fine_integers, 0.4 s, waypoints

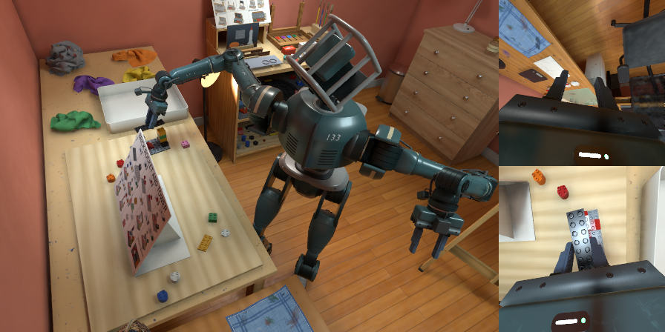R 148 -698 154, 38 -19 -90, -47 -88 -1, 31. L 305 413 283, 46 11 -88, -25 97 0, 50. Base. Camera 962 146 1037, -65 -28 -71, -46 88 7
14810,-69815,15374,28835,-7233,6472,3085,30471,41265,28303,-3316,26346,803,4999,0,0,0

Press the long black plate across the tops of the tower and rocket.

14492,-70342,14050,28789,-7356,6463,42,30461,41252,28312,-3317,26345,804,4999,10,0,-2
